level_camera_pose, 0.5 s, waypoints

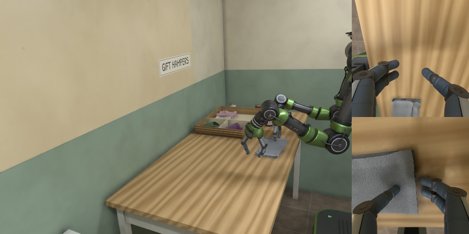R 586 701 1668, -3 100 -6, 50 7 86, 39, tips 0 -28 145, 12 28 147, -12 27 146. L 337 602 1265, 0 100 0, -83 0 55, 43, tips 0 31 145, 12 -29 147, -12 -29 147. Base. Camera 1500, -2 29 96, 100 8 0
R647675667497600494550507586039t500500500i500500500m500500500 L584651566500600500417500555043t500500500i500500500m500500500 B500500500

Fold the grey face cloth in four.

R646676666496600492550509586023t500508500i500491500m500492500 L584651566500600500417500555042
